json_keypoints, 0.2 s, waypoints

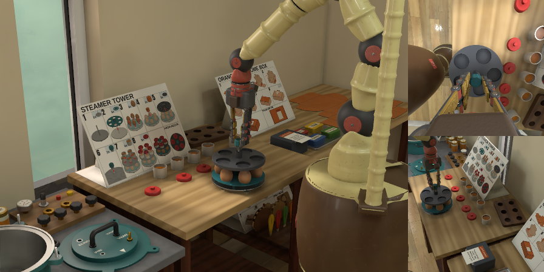R 422 -107 164, 0 0 -100, 93 -37 0, 30. Base. Camera 76 1824 928, 22 -91 -36, -97 -24 0
{"arm": {"points": [421.7, -107.1, 284.1, 398.8, -97.9, 164.1, 445.3, -116.5, 164.2]}, "base": [0.0, 0.0, 0.000]}

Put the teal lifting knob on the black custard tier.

{"arm": {"points": [422.7, -106.4, 283.8, 402.4, -98.5, 163.7, 443.7, -115.0, 163.9]}, "base": [0.0, -0.1, 0.000]}
